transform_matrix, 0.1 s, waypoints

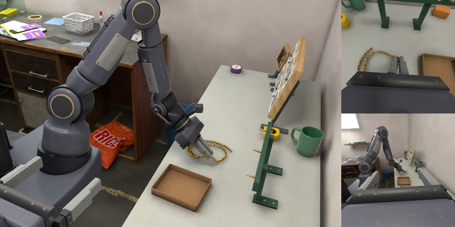R 389 -118 380, -8 99 -7, 100 9 4, 110. L 422 424 52, 73 9 -68, 12 -99 0, 6. Camera 723 -363 757, -41 72 -55, 86 51 3
right matrix: -0.042 0.996 -0.084 0.389 0.066 0.087 0.994 -0.118 0.997 0.036 -0.070 0.380; gripper: 0.110
left matrix: 0.671 0.122 0.732 0.422 0.079 -0.992 0.093 0.424 0.737 -0.004 -0.675 0.052; gripper: 0.006

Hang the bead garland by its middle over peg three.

right matrix: -0.043 0.996 -0.084 0.388 0.066 0.087 0.994 -0.118 0.997 0.038 -0.070 0.380
left matrix: 0.620 -0.037 0.783 0.426 -0.073 -0.997 0.010 0.419 0.781 -0.063 -0.621 0.125; gripper: 0.000
